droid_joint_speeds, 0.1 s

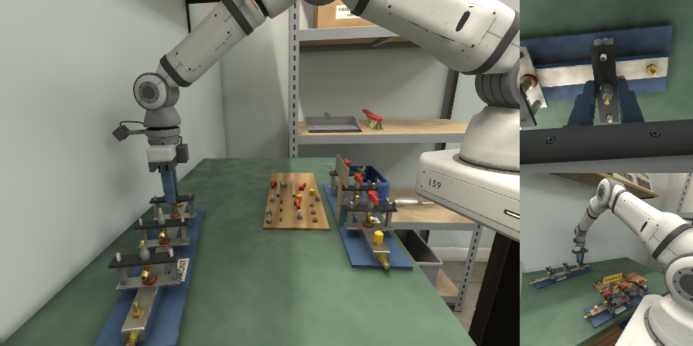R joints 19 58 69 0 53 -11, 699 -226 88, 0 0 -100, -15 -99 0, 23. Torso joints 601. Base. Camera 643 373 320, -23 -92 -31, -97 25 -3

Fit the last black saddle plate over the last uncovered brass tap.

[0.00, 0.03, -0.02, 0.00, 0.00, 0.00, 1.00, 0.000, 0.000, 0.000, 0.00]
